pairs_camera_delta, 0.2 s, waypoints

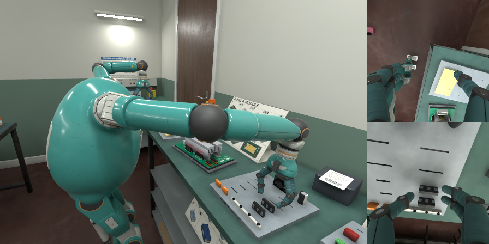R 292 247 608, -18 95 24, 56 30 -77, 54, tips 0 -36 146, 12 35 147, -12 34 147. L -281 -151 1286, -3 95 31, 83 -14 54, 105, tips 0 62 145, 12 -61 147, -12 -61 147. Base. Camera 482, 2 -95 -31

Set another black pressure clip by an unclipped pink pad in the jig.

R: position x=+0 y=+14 z=+3 grip=+1 thumb thumb_x=+0 thumb_y=+0 thumb_z=+0 index index_x=+0 index_y=+0 index_z=+0 middle middle_x=+0 middle_y=-1 middle_z=+0 | L: position x=+0 y=+0 z=+0 grip=+1 thumb thumb_x=+0 thumb_y=+0 thumb_z=+0 index index_x=+0 index_y=+0 index_z=+0 middle middle_x=+0 middle_y=+0 middle_z=+0
